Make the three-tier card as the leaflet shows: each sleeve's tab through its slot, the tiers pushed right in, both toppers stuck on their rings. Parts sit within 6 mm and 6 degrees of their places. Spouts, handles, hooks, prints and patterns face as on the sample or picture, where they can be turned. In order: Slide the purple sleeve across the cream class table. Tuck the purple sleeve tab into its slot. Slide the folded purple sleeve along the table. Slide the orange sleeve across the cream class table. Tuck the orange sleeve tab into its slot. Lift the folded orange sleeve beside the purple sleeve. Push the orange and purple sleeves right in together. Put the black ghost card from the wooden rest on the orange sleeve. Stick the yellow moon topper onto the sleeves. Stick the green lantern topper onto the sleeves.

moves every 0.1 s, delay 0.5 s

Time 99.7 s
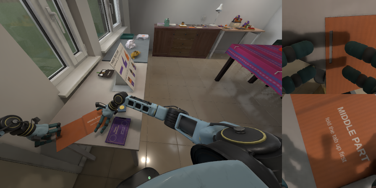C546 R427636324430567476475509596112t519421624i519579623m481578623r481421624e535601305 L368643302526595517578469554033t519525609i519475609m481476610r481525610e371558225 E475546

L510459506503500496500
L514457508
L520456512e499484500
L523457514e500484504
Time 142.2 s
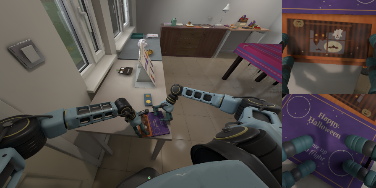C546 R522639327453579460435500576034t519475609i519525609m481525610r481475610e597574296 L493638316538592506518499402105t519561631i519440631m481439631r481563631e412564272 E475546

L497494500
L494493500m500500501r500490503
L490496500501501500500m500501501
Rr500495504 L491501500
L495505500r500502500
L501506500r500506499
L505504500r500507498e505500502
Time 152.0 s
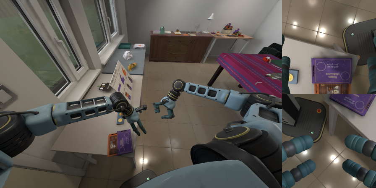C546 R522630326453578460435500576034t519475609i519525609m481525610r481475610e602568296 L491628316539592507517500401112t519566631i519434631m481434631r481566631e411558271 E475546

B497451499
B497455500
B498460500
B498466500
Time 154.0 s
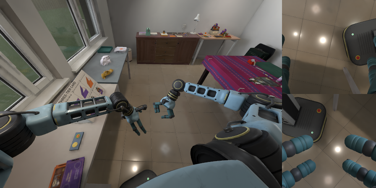C546 R521630326453578459435500576034t519475609i519525609m481525610r481475610e600568296 L490629316539592506517500401112t519566631i519434631m481434631r481566631e409558272 E475546

B507501499
B512500499
B517499499
B523498498
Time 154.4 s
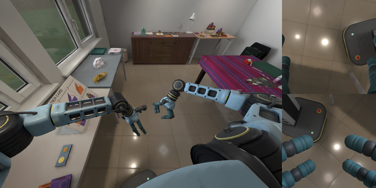C546 R521630325453578459435500576034t519475609i519525609m481525610r481475610e598568293 L490628315539592507517500401112t519566631i519434631m481434631r481566631e406558268 E475546

B527498497
B531499497
B534499497
B538498496
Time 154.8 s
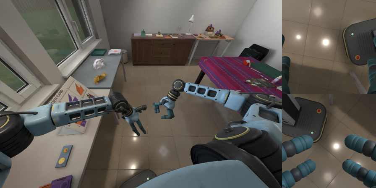C546 R521630327453578460435499576034t519475609i519525609m481525610r481475610e599569298 L490628317539592507517500401112t519566631i519434631m481434631r481566631e408559273 E475546

B542498496
B546498496
B548498496
B550497495
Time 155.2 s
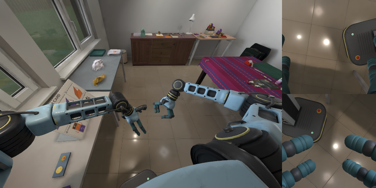C546 R521630326453578460435500576034t519475609i519525609m481525610r481475610e598569297 L490628316539592507517500401112t519566631i519434631m481434631r481566631e407558272 E475546

B553497495
B555497495
B556497494
B557497494
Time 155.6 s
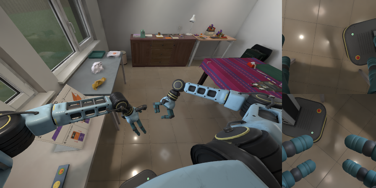C546 R521630327453578460435500576034t519475609i519525609m481525610r481475610e598569297 L490628316539592507517500401112t519566631i519434631m481434631r481566631e407558273 E475546

B558498495
B559498495
B559497494
B558497494
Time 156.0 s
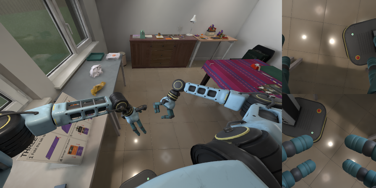C546 R521630327453578460435500576034t519475609i519525609m481525610r481475610e598568298 L490628316539592507517500401112t519566631i519434631m481434631r481566631e407558273 E475546

B557497495
B556497495
B554497495
B552498495
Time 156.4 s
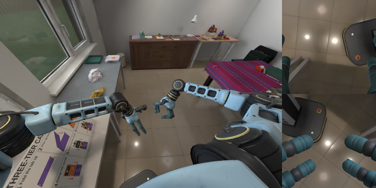C546 R521630326453578460435500576034t519475609i519525609m481525610r481475610e598568297 L490628316539592507517500401112t519566631i519434631m481434631r481566631e407558273 E475546

B550498495
B547498495
B544498496
B541498496
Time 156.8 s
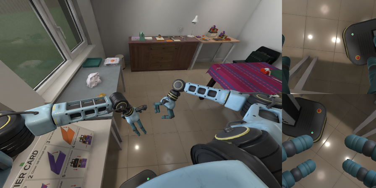C546 R521630326453578460435500576034t519475609i519525609m481525610r481475610e598568297 L490628316539592507517500401112t519566631i519434631m481434631r481566631e407558273 E475546

B537498496
B533498497
B529498498
B525499498
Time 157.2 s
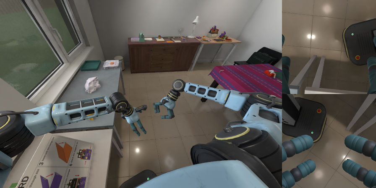C546 R522630326453578460435500576034t519475609i519525609m481525610r481475610e599568296 L491628316539592507517500401112t519566631i519434631m481434631r481566631e407558272 E475546

B521499498
B516499498
B511500499
B506500499
